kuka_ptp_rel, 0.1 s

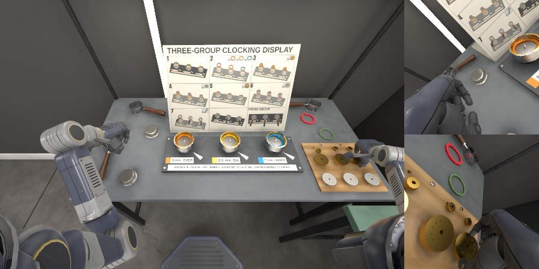R joints 87 55 -80 61 42 -38 -13, 458 -659 26, -3 -36 -93, 97 -23 6, 29, tips 15 16 124, 15 75 125, 6 44 69, -10 40 62, -21 40 56. L joints 17 16 9 111 19 -95 -29, 456 292 121, 1 0 -100, -98 19 -1, 4, tips 18 -33 106, 18 -61 108, 7 -43 74, -10 -40 66, -21 -39 60. Torso joints 665. Base. Head 0 53. Camera 107 -1 660, 60 0 -80, 0 -100 0

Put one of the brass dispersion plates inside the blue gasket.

R: PTP_REL {A1 -0.05, A2 0.02, A3 0.01, A4 -0.10, A5 0.06, A6 0.03, A7 -0.05}
R: GRIP(9.8)
R: SET_middle({middle_x 0.0, middle_y 0.1, middle_z -1.2})
L: GRIP(4.7)
